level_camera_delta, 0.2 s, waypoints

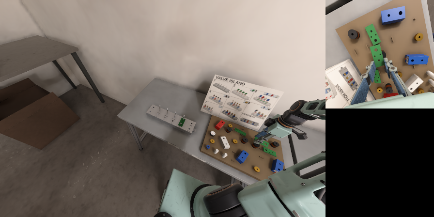R 584 626 284, -1 100 1, -60 0 -80, 30. Base. Head 24 50. Camera 694, 0 77 64, 100 0 0

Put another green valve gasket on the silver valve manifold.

R485500491499518500491 B500500500
